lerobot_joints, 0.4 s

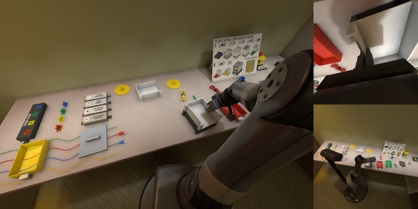R joints 23 19 105 22 46 -66, 454 -99 78, 30 17 -94, -49 87 0, 5. Torso joints 392. Base. Camera 17 160 613, 64 6 -77, 9 -100 0
{"j1.pos": 22.5, "j2.pos": 19.4, "j3.pos": 104.6, "j4.pos": 22.0, "j5.pos": 45.7, "j6.pos": -66.1, "grip.pos": 4, "t1.pos": 391.9, "forward.pos": 0.0, "left.pos": 0.0, "turn_left.pos": 0.0}

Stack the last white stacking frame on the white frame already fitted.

{"j1.pos": 22.5, "j2.pos": 19.4, "j3.pos": 104.6, "j4.pos": 22.0, "j5.pos": 45.6, "j6.pos": -66.0, "grip.pos": 17, "t1.pos": 391.8, "forward.pos": 0.1, "left.pos": -0.2, "turn_left.pos": 0.0}
